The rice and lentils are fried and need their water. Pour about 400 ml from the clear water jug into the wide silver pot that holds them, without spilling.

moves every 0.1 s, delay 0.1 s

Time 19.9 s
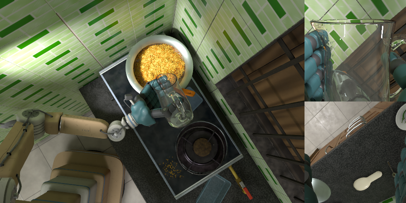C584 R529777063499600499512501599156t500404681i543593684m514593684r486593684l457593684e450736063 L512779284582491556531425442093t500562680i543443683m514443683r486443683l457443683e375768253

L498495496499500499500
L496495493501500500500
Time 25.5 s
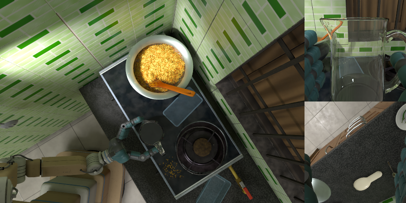C584 R529777063499600499512501599156t500404681i543593684m514593684r486593684l457593684e450736063 L484810241587489549549499413124t500577680i543427683m514427683r486427683l457427683e353779208

L478488489501503499500
L483487491500502499500
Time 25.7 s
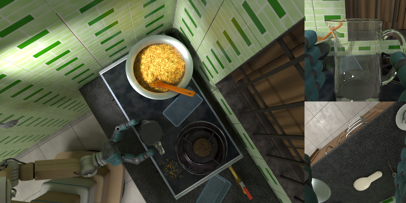C584 R529777063499600500512501599156t500404681i543593684m514593684r486593684l457593684e450736063 L478808238587489547547500412124t500577680i543427683m514427683r486427683l457427683e347777204

L488489494500502500500
L492492497
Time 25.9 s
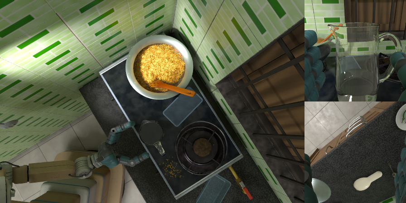C584 R529777063499600500512501599156t500404681i543593684m514593684r486593684l457593684e451736063 L474806236588489546546500411124t500577680i543427683m514427683r486427683l457427683e343775201

L496495499501501499500
L498497500
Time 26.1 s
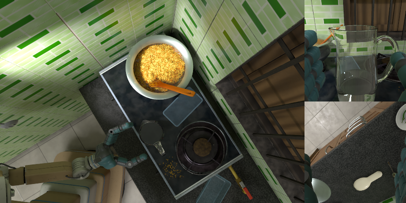C584 R529777063499600500512501599156t500404681i543593684m514593684r486593684l457593684e451735063 L473804235588489545545500411124t500577680i543427683m514427683r486427683l457427683e340774200

L499498500
hold
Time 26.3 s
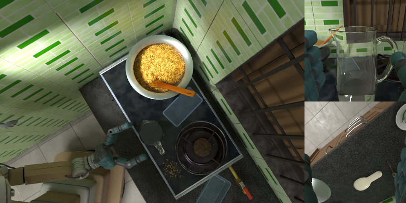C584 R529777063499600500512501599156t500404681i543593684m514593684r486593684l457593684e451735063 L472804235589488545545500411124t500577680i543427683m514427683r486427683l457427683e340774200

hold
hold
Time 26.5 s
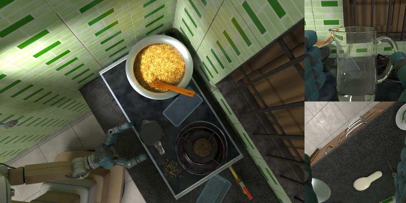C584 R529777063499600500512501599156t500404681i543593684m514593684r486593684l457593684e451736063 L472804235589488545545500411124t500577680i543427683m514427683r486427683l457427683e340774200

hold
L499500501
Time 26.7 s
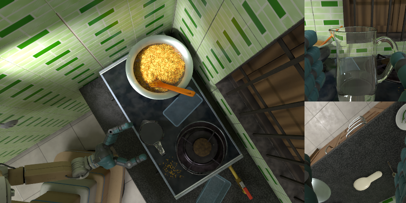C584 R529777063499600500512501599156t500404681i543593684m514593684r486593684l457593684e450736063 L472804235589488545545500411124t500577680i543427683m514427683r486427683l457427683e340774200

hold
hold
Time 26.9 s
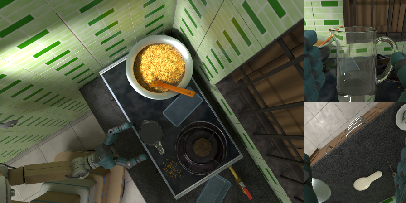C584 R529777063499600500512501599156t500404681i543593684m514593684r486593684l457593684e451736063 L472804235589488545545500411124t500577680i543427683m514427683r486427683l457427683e340774201

hold
hold
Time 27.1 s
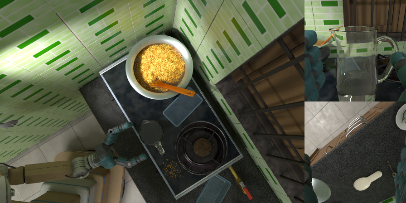C584 R529777063499600500512501599156t500404681i543593684m514593684r486593684l457593684e450736063 L472804236589488545545500411124t500577680i543427683m514427683r486427683l457427683e340774201

hold
hold
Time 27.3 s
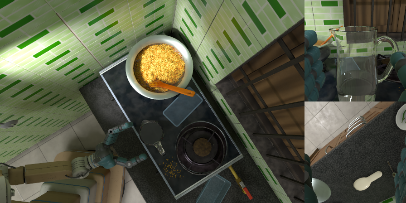C584 R529777063499600500512501599156t500404681i543593684m514593684r486593684l457593684e450736063 L472804235589488545545500411124t500577680i543427683m514427683r486427683l457427683e340774201

hold
hold
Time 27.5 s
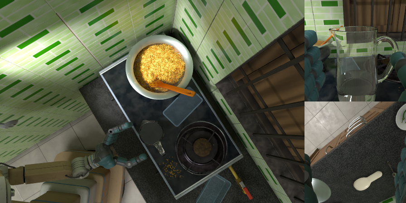C584 R529777063499600500512501599156t500404681i543593684m514593684r486593684l457593684e450736063 L472804235589488545545500411124t500577680i543427683m514427683r486427683l457427683e340774201

hold
hold
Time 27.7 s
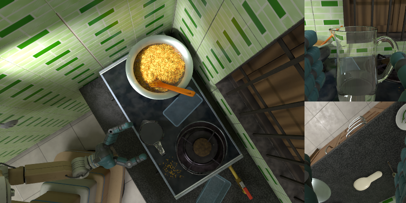C584 R529777063499600500512501599156t500404681i543593684m514593684r486593684l457593684e450736063 L472804235589488545545500411124t500577680i543427683m514427683r486427683l457427683e340774201

hold
hold
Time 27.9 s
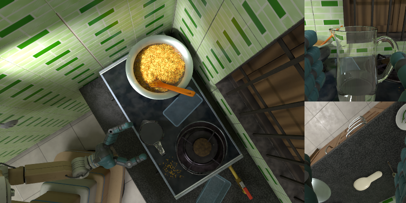C584 R529777063499600500512501599156t500404681i543593684m514593684r486593684l457593684e450736063 L472804235589488545545500411124t500577680i543427683m514427683r486427683l457427683e340774201

hold
hold
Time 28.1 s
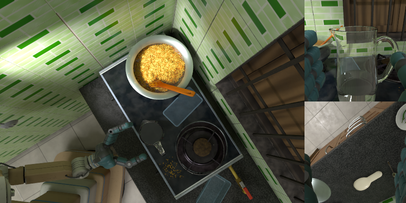C584 R529777063499600500512501599156t500404681i543593684m514593684r486593684l457593684e450736063 L472804235589488545545500411124t500577680i543427683m514427683r486427683l457427683e340774201

hold
hold
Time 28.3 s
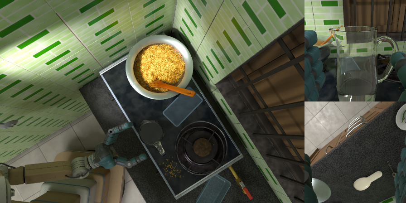C584 R529777063499600500512501599156t500404681i543593684m514593684r486593684l457593684e451736063 L472804235589488545545500411124t500577680i543427683m514427683r486427683l457427683e340774201

hold
hold
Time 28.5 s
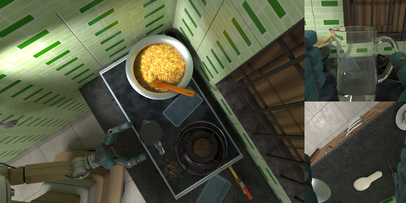C584 R529777063499600500512501599156t500404681i543593684m514593684r486593684l457593684e451736063 L472804235589488545545500411124t500577680i543427683m514427683r486427683l457427683e340774201

hold
hold
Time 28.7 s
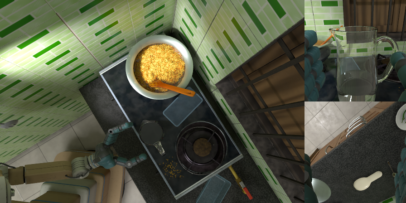C584 R529777063499600500512501599156t500404681i543593684m514593684r486593684l457593684e451736063 L472804235589488545545500411124t500577680i543427683m514427683r486427683l457427683e340774201

hold
hold
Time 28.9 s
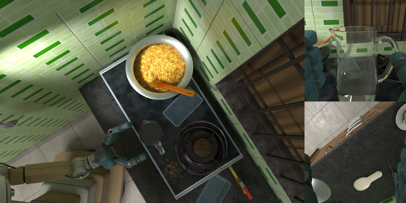C584 R529777063499600500512501599156t500404681i543593684m514593684r486593684l457593684e451736063 L472804235589488545545500411124t500577680i543427683m514427683r486427683l457427683e340774201

hold
hold
